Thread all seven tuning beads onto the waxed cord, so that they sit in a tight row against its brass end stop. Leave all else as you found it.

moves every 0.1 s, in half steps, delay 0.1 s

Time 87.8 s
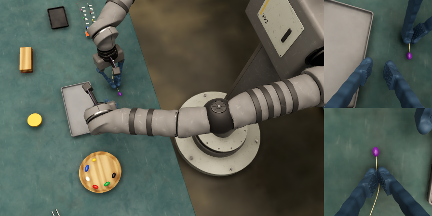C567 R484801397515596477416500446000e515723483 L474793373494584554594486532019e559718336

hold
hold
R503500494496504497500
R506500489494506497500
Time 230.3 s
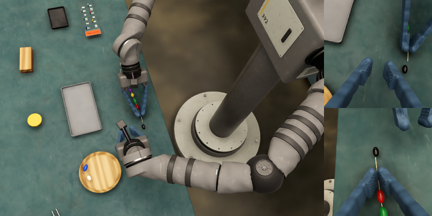C567 R508801367520579442406500467000e520740483 L494792344488580559594490532020e579714302

R498500500519500507500 L468508462
R500500500 L483504481493500495500
hold
hold
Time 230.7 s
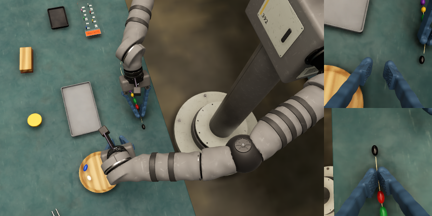C567 R508801367517585451406500467000e518736479 L489793338494584555594486532020e572714310

hold
hold
hold
hold
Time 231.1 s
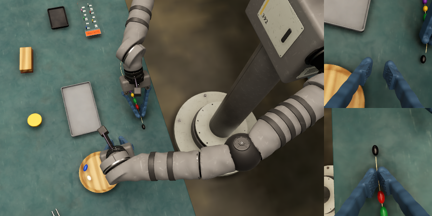C567 R508801367517585451406500467000e518736479 L488793338494584554594486532020e572714310

hold
hold
hold
hold
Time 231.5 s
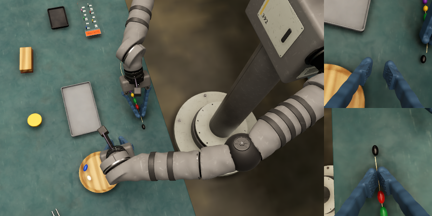C567 R508801367517585451406500467000e518736479 L488793338494584554594486532020e572714310

hold
hold
hold
hold
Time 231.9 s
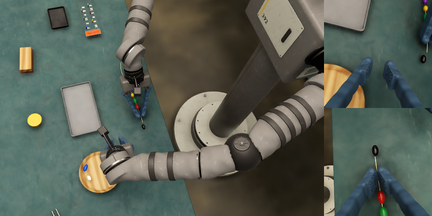C567 R508801367517585451406500467000e518736479 L488793338494584554594486532020e572714310

hold
hold
hold
hold
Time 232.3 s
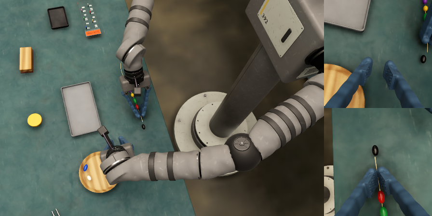C567 R508801367517585451406500467000e518736479 L488793338494584554594486532020e572714310

hold
hold
hold
hold
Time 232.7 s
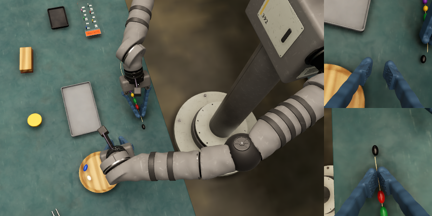C567 R508801367517585451406500467000e518736479 L488793338494584554594486532020e572714310

hold
hold
hold
hold
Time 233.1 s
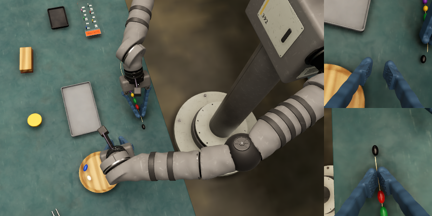C567 R508801367517585451406500467000e518736479 L488793338494584554594486532020e572714310

hold
hold
hold
hold
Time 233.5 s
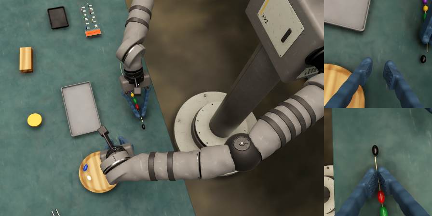C567 R508801367517585451406500467000e518736479 L488793338494584554594486532020e572714310

hold
hold
hold
hold
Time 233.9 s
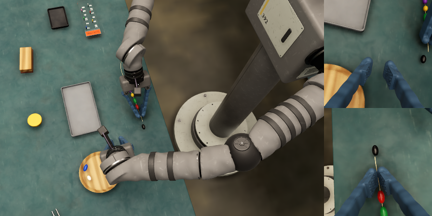C567 R508801367517585451406500467000e518736479 L488793338494584554594486532020e572714310

hold
hold
hold
hold
